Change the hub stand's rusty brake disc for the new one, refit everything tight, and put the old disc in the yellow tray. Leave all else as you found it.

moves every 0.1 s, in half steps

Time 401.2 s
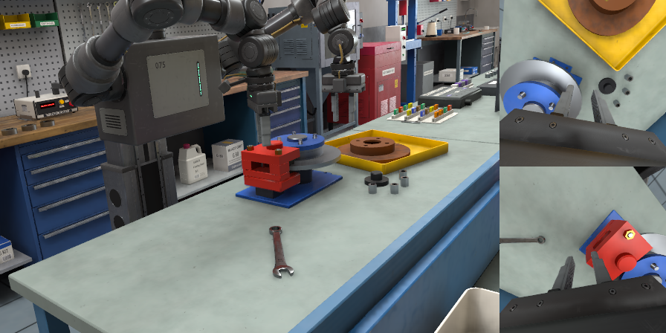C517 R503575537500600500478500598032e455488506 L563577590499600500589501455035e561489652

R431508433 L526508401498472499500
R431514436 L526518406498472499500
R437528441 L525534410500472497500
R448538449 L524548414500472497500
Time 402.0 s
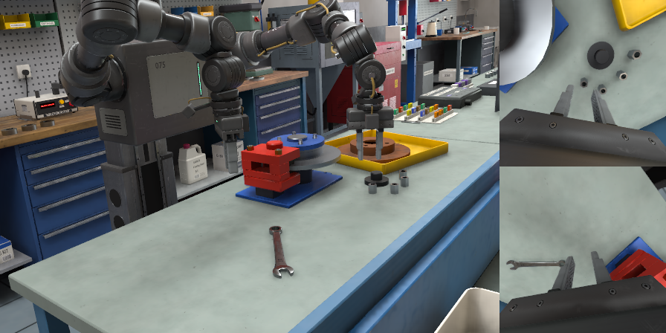C517 R485584519500600500478500598032e436494488 L572597556499600500600501495035e555507614

L506566482498484499500
L504544495
L503524500498498499500
L499512502
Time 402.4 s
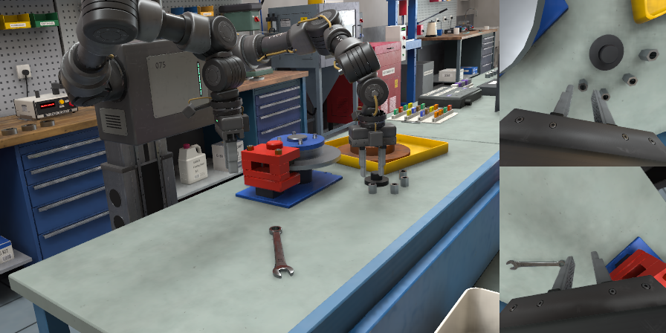C517 R485584519500600500478500598032e436494488 L573605554500600500600500501035e555515610

L499506502
L500504500
hold
hold
hold
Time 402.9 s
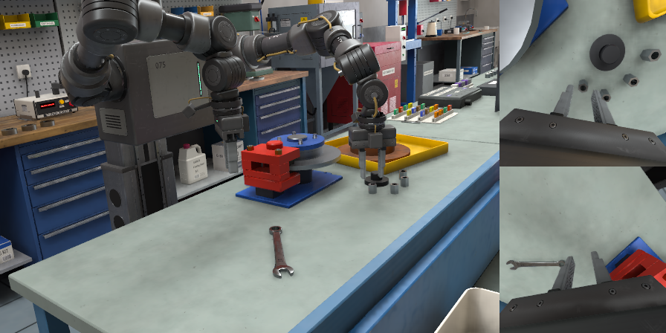C517 R485584519500600500478500598032e436494488 L573606554500600500600500501035e555516610

L500508500
L501518498
L501526498
L501528498
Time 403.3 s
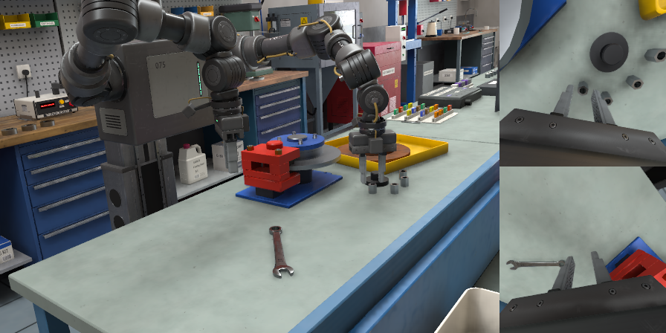C517 R485584519500600500478500598032e436494488 L573610554500600500600500501035e555519610

L500526500
L500520500
L500510500
hold
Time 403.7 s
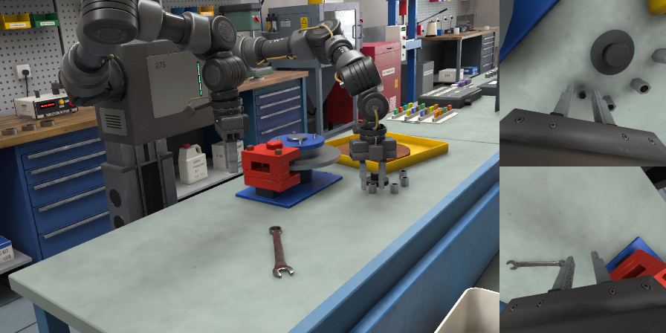C517 R485584519500600500478500598032e436494488 L573614554500600500600500501035e555522609

hold
L500500500500500500476
hold
hold
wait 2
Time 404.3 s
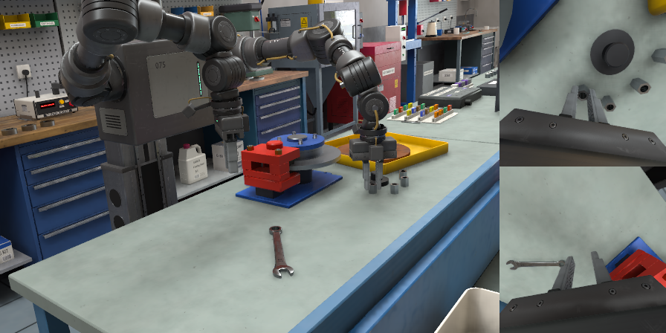C517 R485584519500600500478500598032e436494488 L573614554500600500600500501018e555522609

hold
L500500500500500500492
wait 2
L499484502
L498464503
L491436508500502500500
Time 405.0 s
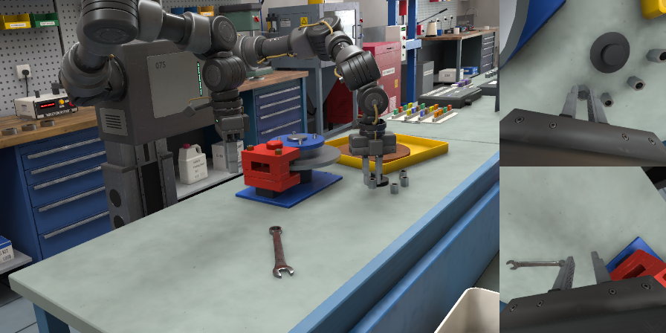C517 R485584519500600500478500598032e436494488 L573609554500600500600500500018e555519610

L482414516500504500500
L468406531502506501500e505424539
L458412541502508501500
L450414547500510500500
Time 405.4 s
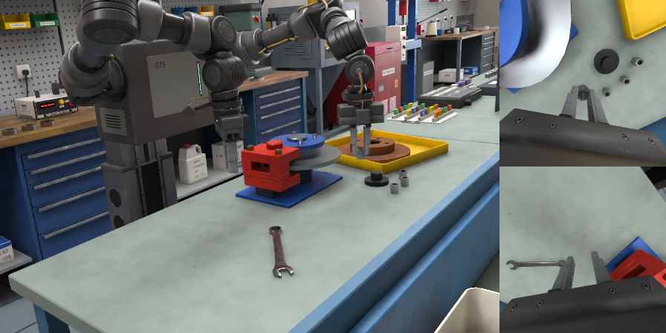C517 R485584519500600500478500598032e436494488 L565590561500600500600500495018e557505618

L448420551502510501500e497424556
L444424555502510501500e491424557
L439432559502510501500e494438559
L434444562502512501500e493444561
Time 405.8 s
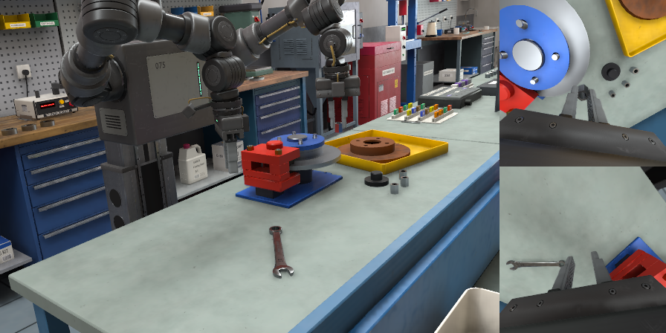C517 R485584519500600500478500598032e436494488 L553574573501600500599499487018e556490631

L432458564502510501500e488446557
L440472557500508503500e493462548
L456486544500506503500e500482533
L473504525e503498515
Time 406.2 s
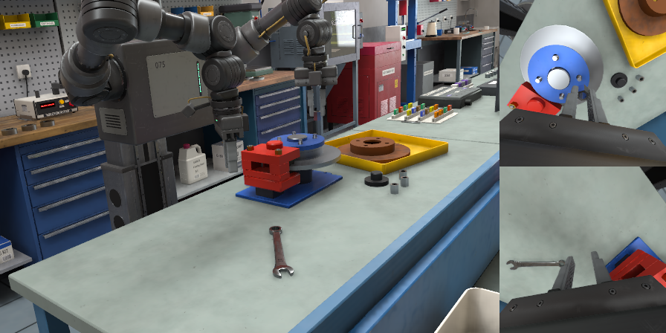C517 R485584520500600500478500598032e436494488 L542569584500600499598500482018e555482641

L487518510502502501500
L496520502
L498516499
L499512502
